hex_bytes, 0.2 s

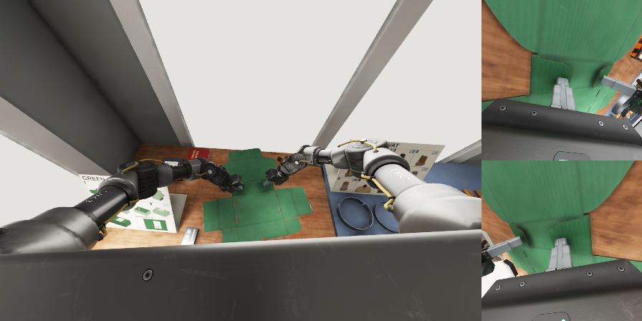R 138 821 376, -49 87 -8, 86 50 14, 0. L -4 821 352, 49 87 8, 86 -50 14, 0. Base. Camera 847, 0 84 54, 100 0 0

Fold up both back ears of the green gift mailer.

7607816CF6E97F7804FFF75F8846CC91B7EA7F6FF1800800800
